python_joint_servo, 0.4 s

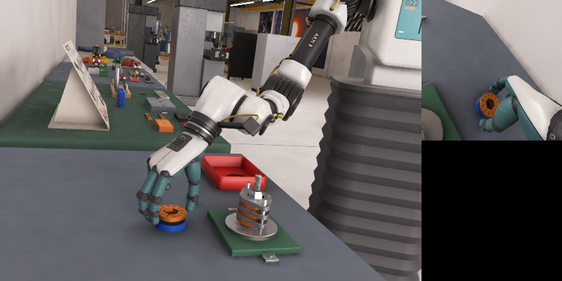R joints 22 21 72 0 -63 34, 541 -457 31, 0 0 -100, 80 -60 0, 68, tips 15 6 125, 24 88 125, 7 88 126, -10 40 66, -22 39 59. Torso joints 414. Base. Camera 1173 -292 333, -95 -17 -25, -20 97 11
arm.servo_j([0.389, 0.370, 1.248, -0.008, -1.097, 0.593])
arm.gripper.move(0.068)
arm.move_thumb(0.015, 0.006, 0.125)
arm.move_index(0.024, 0.088, 0.125)
arm.move_middle(0.007, 0.088, 0.126)
arm.move_ring(-0.010, 0.040, 0.066)
arm.move_little(-0.022, 0.039, 0.059)
torso.move(0.414)
base.move(0.000, 0.000, 0.000)

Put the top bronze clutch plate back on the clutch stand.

arm.gripper.move(0.054)
arm.move_thumb(0.015, 0.012, 0.125)
arm.move_index(0.024, 0.079, 0.125)
arm.move_middle(0.007, 0.080, 0.126)
arm.move_ring(-0.010, 0.040, 0.065)
arm.move_little(-0.021, 0.039, 0.059)
